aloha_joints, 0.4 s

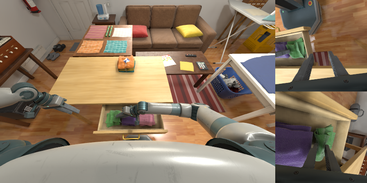R joints 36 22 -88 109 41 -44 84, 353 152 701, 0 71 -71, 0 71 71, 24. L joints 38 93 -67 129 86 -57 34, 338 429 853, 0 -26 -97, 0 97 -26, 50. Torso joints 732. Base. Head 0 57. Camera 123 3 1444, 54 0 -84, 0 -100 0
[0.663, 1.622, -1.174, 2.258, 1.497, -0.996, 0.594, 0.39, 0.627, 0.377, -1.527, 1.900, 0.710, -0.770, 1.474, 0.19, 0.732, 0.000, 0.000, 0.000, 0.001, 1.001]

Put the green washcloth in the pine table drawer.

[0.662, 1.622, -1.174, 2.257, 1.497, -0.995, 0.593, 0.39, 0.650, 0.458, -1.518, 1.998, 0.736, -0.789, 1.481, 0.19, 0.733, 0.000, 0.000, 0.000, 0.001, 0.998]
